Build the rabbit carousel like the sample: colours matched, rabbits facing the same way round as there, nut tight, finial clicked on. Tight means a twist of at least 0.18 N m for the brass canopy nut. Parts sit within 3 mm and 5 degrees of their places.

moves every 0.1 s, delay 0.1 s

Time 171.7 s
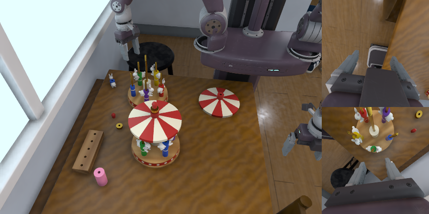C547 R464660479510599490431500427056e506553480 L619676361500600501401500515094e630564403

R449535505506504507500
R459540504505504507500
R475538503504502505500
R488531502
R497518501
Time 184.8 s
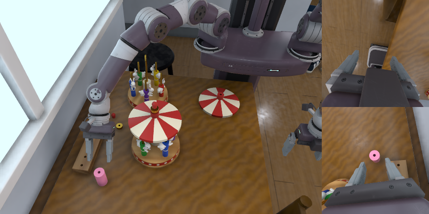C547 R448679358496581442400500507056e494592428 L619676361500600501401500515094e630564403

R500514490500499500500
R500523483
R500525482
R501520485
R501510492
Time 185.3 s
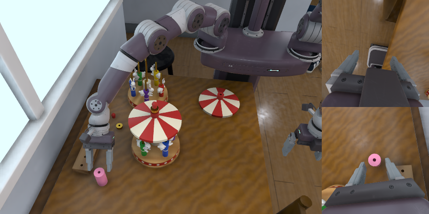C547 R448688352497582443400500506056e494603424 L619676360500600501401500515094e630564403

hold
hold
hold
R501499501500500500460
R501499501500500500460
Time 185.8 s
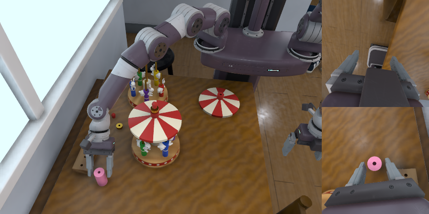C547 R448691350496582442400500506056e494607423 L619676361500600501401500515094e630564403

R501499501499500500460
R501498501499500500490
R501498501500500500490
R501498500500500501490
hold
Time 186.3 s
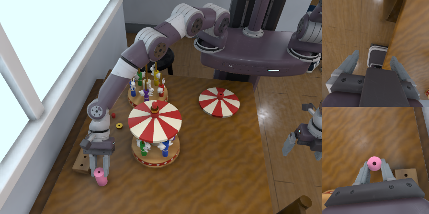C547 R448691350497581442400500506033e493607423 L619676360500600501401500515094e630564403

R502498501500500500500
hold
R501499501
hold
hold
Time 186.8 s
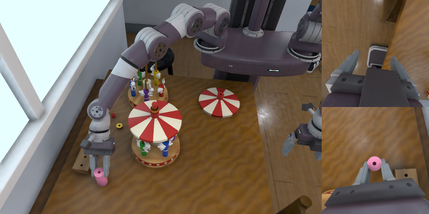C547 R448691350496581442400500506033e494607423 L619676360500600501401500515094e630564403

R501489514501498500500
R501481530503496500500
R500478549508490500500
R501481562513483501500
R499483569516479502500
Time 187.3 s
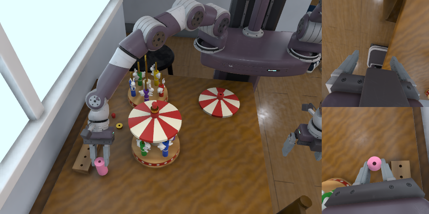C547 R448685361500584446400499499033e492597428 L619676360500600501401500515094e630564403

R499485570518478502500
R498485570518479504500
R497484571517479505500
R497483572517478506500
R497484571517478508500
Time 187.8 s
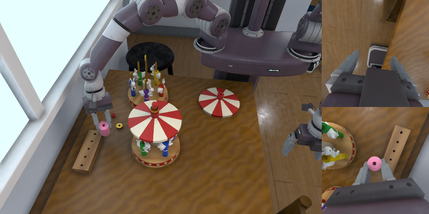C547 R446678396508596474407498462033e490582440 L619676360500600501401500515094e630564403

R496484569515479509500
R496485564512482508500
R497493549508489505500
R499501532505495502500
R500503516
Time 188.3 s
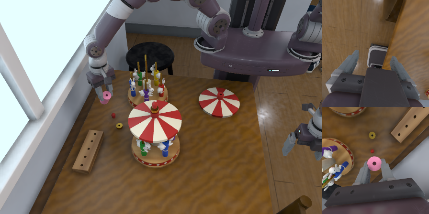C547 R444671429500600497424498435033e493570451 L619676361500600501401500515094e630564403

hold
hold
R501499501
hold
R501495501e499496500 L501495501e500496500
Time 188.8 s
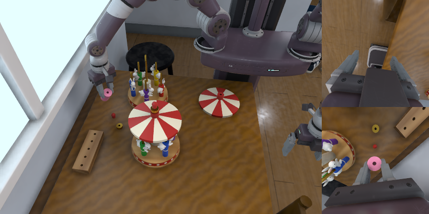C547 R444673433499600500425499433033e493570452 L619676360500600501401500515094e630564403

R501487501e499488500 L501488501e500489500
R501480501e499481500 L501481501e500482499
R501474501e500477500 L501475501e500477500
R501470501e502474500 L501470501e500474502
R501471501e501475500 L501472501e500475501
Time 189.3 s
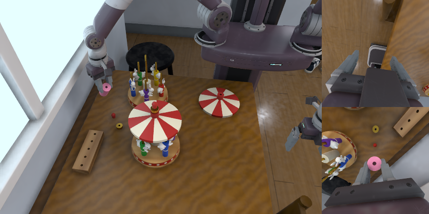C547 R444664433499600499425499433033e493563452 L619667361500600501401500515094e630557404

R501475501e500477500 L501476501e500477500
R501477500e500478499 L501477500e500478499
R501477500e500478499 L501477500e500478499
R501477501e500478500 L502477501e500478499
R501478501e499479500 L502479501e500479499
